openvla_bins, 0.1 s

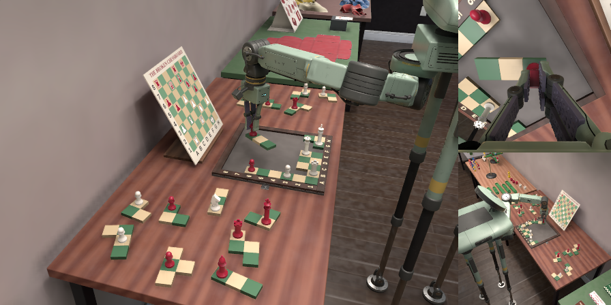R 81 -92 1315, -1 85 52, -60 -43 68, 11. Base. Camera 731, 1 -85 -53

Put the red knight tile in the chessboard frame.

136 129 142 127 101 113 0 128 128 128
